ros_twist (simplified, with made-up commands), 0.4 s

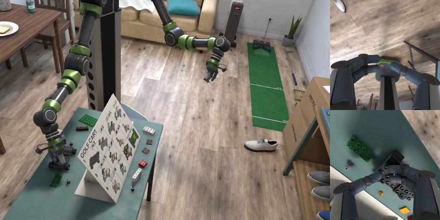R 428 -772 40, 5 -5 -100, -98 18 -5, 11, tips 0 -14 128, 12 14 130, -12 14 129. L 654 156 170, 0 0 -100, 5 -100 0, 20, tips 0 19 129, 12 -18 131, -12 -18 131. Base. Camera 1269 -1211 1142, -42 64 -64, 78 62 10

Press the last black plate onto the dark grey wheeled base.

right_twist: {linear: {x: 0.003, y: -0.006, z: 0.019}, angular: {x: 0.00, y: 0.00, z: 0.00}}
right_gripper: {position: 0.000}
right_thumb: {thumb_x: 0.000, thumb_y: -0.021, thumb_z: 0.020}
right_index: {index_x: 0.000, index_y: 0.019, index_z: 0.012}
right_middle: {middle_x: 0.000, middle_y: 0.019, middle_z: 0.014}
left_twist: {linear: {x: 0.000, y: 0.000, z: 0.000}, angular: {x: -0.01, y: 0.00, z: 0.00}}
left_gripper: {position: 0.021}
left_thumb: {thumb_x: 0.000, thumb_y: 0.000, thumb_z: 0.000}
left_index: {index_x: 0.000, index_y: 0.000, index_z: 0.000}
left_middle: {middle_x: 0.000, middle_y: 0.000, middle_z: 0.000}
cmd_vel: {linear: {x: 0.000, y: 0.000}, angular: {z: 0.000}}
